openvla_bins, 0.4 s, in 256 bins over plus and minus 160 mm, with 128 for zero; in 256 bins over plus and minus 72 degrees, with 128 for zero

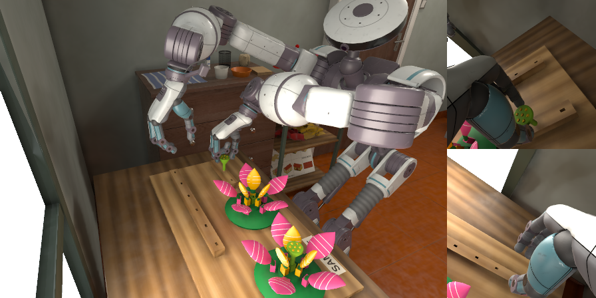R -122 -25 810, 29 74 61, -85 49 -19, 40, tips 21 28 153, 34 88 154, 9 88 155. L 3 27 1015, -2 86 50, 89 -22 41, 20, tips 21 -29 154, 23 -85 155, 8 -54 91. Base. Camera 633, 2 -86 -50

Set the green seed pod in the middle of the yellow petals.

128 128 128 128 128 128 87 128 128 128 128 128 128 128 128 128 128 115 120 128 128 128 40 128 128 128 128 128 128 128 128 128 128 128 128
